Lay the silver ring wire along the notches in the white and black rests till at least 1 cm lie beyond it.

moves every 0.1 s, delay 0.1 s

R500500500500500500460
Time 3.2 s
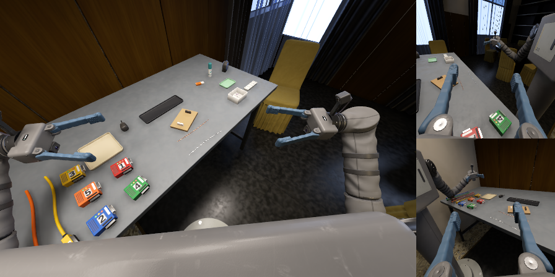C553 R551586328400507503503495600124e615625254 L422579311597507522522508403124e375619228

R495503503499502498460
R487508508497505494460
R476514513495509490460
R467518517493511487460
R462522520492514485460
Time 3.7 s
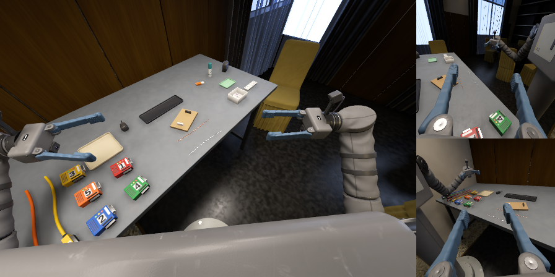C553 R547588330401512507507497600082e614625255 L422580311597507522522508403124e375619228

R460523522491515483460e495501515
R460524522491515482469e495499520
R460524522491515482500
R461525522492516483500
R461525522492516483500
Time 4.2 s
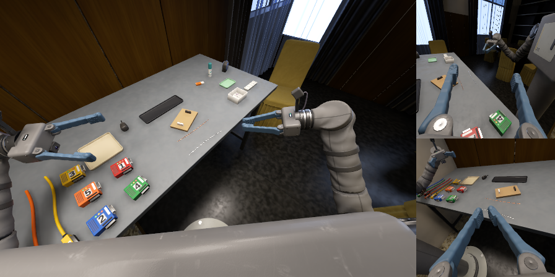C553 R530598339410538523527506596012e613625261 L422579311597507522522508403124e375619228

R461525522492516483500
R462526522491516482500e485490547
R463527521491516482500e480489551
R463528521491516482500e477486554
R464529520492516482500e480478556
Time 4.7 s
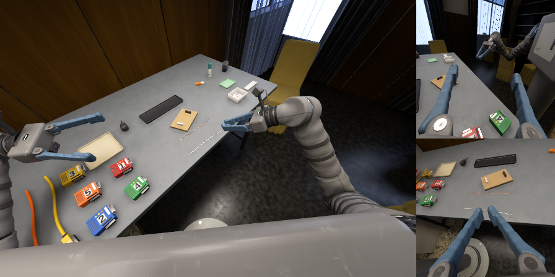C553 R516608346426559533546508588012e608622277 L422579311597507522522508403124e375619228

R465530520492515482500e482470559
R467533518492515483500e484462559
R470536517491515483500e486450561
R477537513492514484500e488448555
R486534509493512486500e490453544
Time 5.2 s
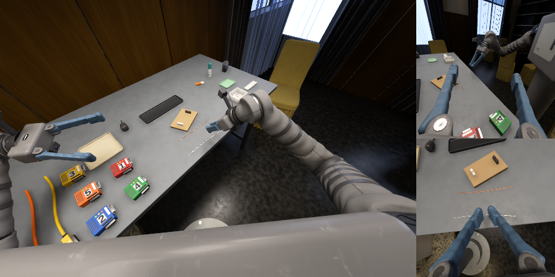C553 R502620354450578538565505576012e601610300 L422579311597507522522508403124e375619228

R494526505495509490500e492467528
Re496482515
R500507501
hold
hold
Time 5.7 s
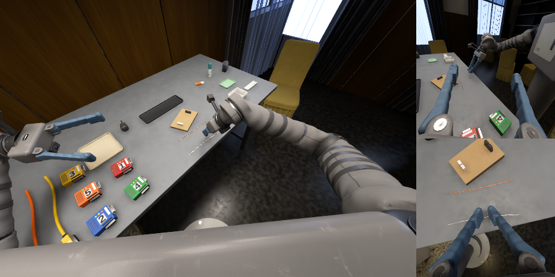C553 R498630356466586537574500567012e598597312 L422579311597507522522508403124e375619228

hold
R499505499
R498511498e501500499
R498518498e502500499
R498522498500501500500e503498499
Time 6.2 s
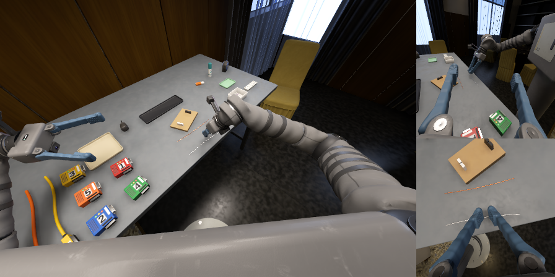C553 R498631356466586537574500567012e598598312 L422579311597507522522508403124e375619228

R499522498e503499499
R499519498e502500499
R499514499e502500499
R499510500
R500507500
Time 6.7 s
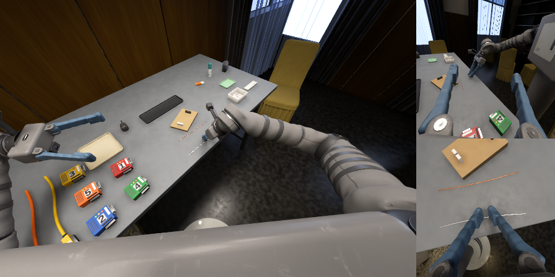C553 R497639356467586538575500567012e599597312 L422580311597507522522508403124e375619228

hold
hold
hold
R500503500500498499500 L505503503496498503460
R501502500500496499500e504493502 L510507507492495506460
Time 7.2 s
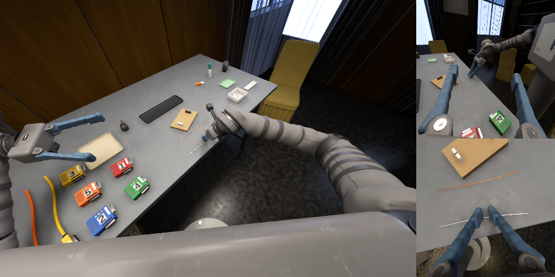C553 R497640356466586538574500567012e599597312 L422579311597507522522508403124e375619228

R501502500500493500500e507490503 L516511510488492509460
R501502500500491500500e509488502 L520514513485489511500
R502502500499489500500 L523515514484487513500
R502502500499487500500 L525516515483486514460
R502502500500486500500 L525516515483486514460
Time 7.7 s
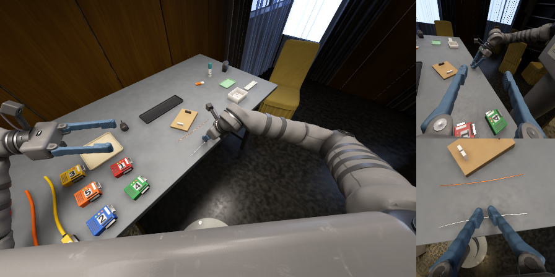C553 R497640356463586534567500574012e601594312 L429584316592525531533494406078e373617228

R502502501500486500500 L526517514484486514460
R502502501500486500500 L527518513484486514469
R502502501500486500500 L528518513485485515500e486482524
R502502501500486500500 L530519513485485515500
R502502500500486500500 L531519513486484515500
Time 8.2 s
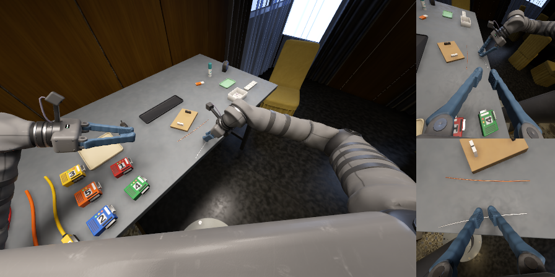C553 R497640356457586526551500586012e604592312 L440591321577550539553482417016e368610233

R502502500500486500500 L532520513487484515500
R503502500500486500500 L532520512488483515500
R503502500500485500500 L534521512488483515500e505481567
R503502500500485500500 L535521511489482516500e515484576
R502502501500485500500 L537522511489482515500
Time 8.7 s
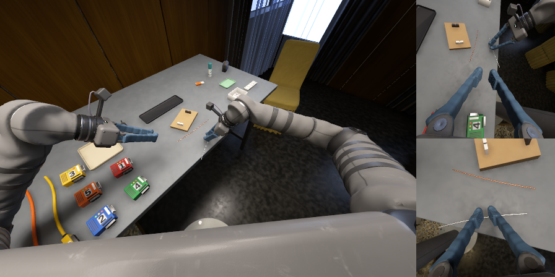C553 R498640356453586517534500594012e606590312 L453600326555572542573482435016e364602252

R502502501500486500500 L540522510491481515500e532478584
R502502500500486500500 L542523510492480515500e537469585
R502502500500486500500 L544524509493480514500e539452586
R503502500500486500500 L545525508494480513500e542436583
R503502500500486499500 L545526507495480512500e549426578
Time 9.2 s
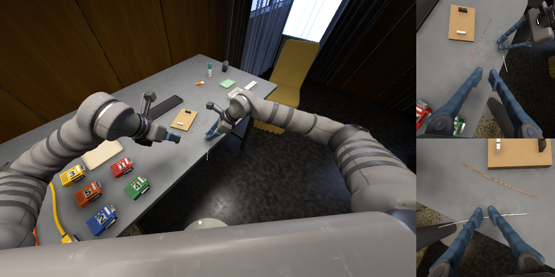C553 R499639356450586509517500599012e606588313 L468608330531585543589490456016e376592286

R503502500500486499500 L546528506496478511500e561427571
R502502500500486500500 L547529505498477509500e575436563
R502502500500487500500 L549531505499476507500e584450552
R502502500500487500500 L551533504501475505500e589465540
R502502500500489500500 L551535504502475502500e587479529
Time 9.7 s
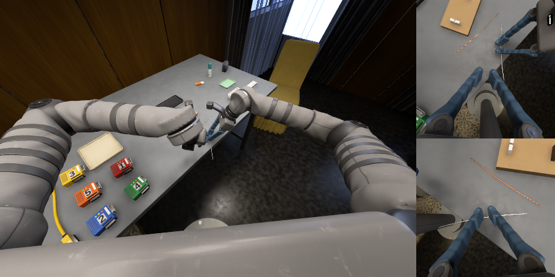C553 R499640356450586499496500600012e605586315 L489620333502590545599503489016e402566314

R502502500500491500500 L549537504504475499500e581491519
L539535505504478497500e563499510
L528532506504482495500e543504505
L516523505503488496500e523505501
L507513503e510504500
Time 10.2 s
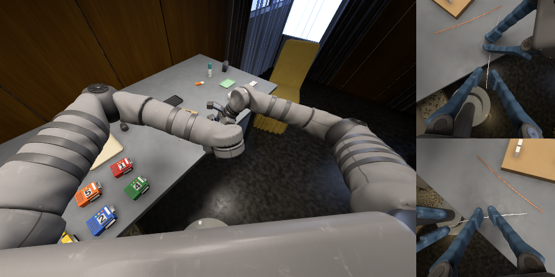C553 R500639356450586494487500599012e603584316 L505633335489588547598503518016e432561322

Le502502500
hold
hold
L499507500e499498500
L498513500500501500500e501497500
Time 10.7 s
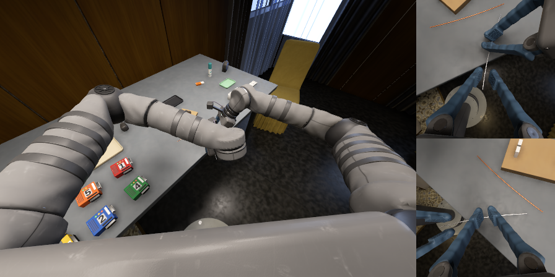C553 R500639356450586494487500599012e604584316 L507636335488587548597500524016e435562322

L498517500e502497500
L499516499e502499500
L500512499e502500500
Le501500500
L500503500
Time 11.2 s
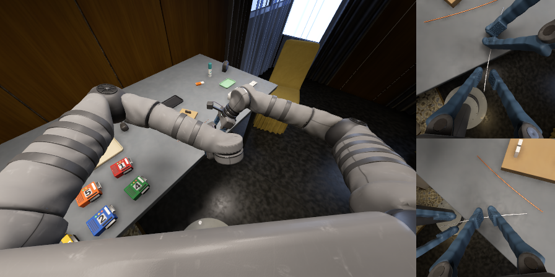C553 R500639356450586494487500599012e604584316 L506642335488587548597500523016e436561323

L500501501500500500484
L500500501
hold
hold
hold
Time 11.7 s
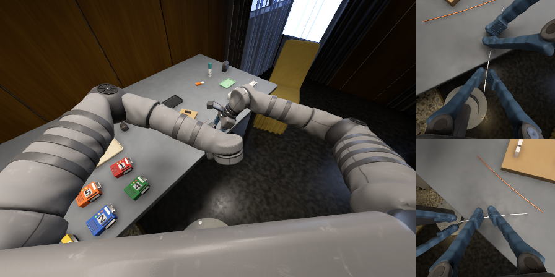C553 R500639356450586494487500599012e604584316 L506642335488587548597500523000e436561323

hold
hold
hold
R502487500500502499500
R504472500500505499500 L499498500
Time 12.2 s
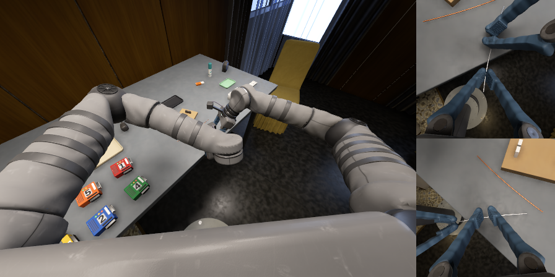C553 R500639356450586494487500599012e604584316 L506642335488587548597500523000e436561323

R511452500500509500500 L497485502500501500500e496480501
R519442500500511500500 L493470505500503500500e492459501
R531440500500512500500 L482457514501508500500e477438498
R542445499499513500500 L471452522502512500500e458435493
R553454498499513500500 L458456531503516499500e438446486
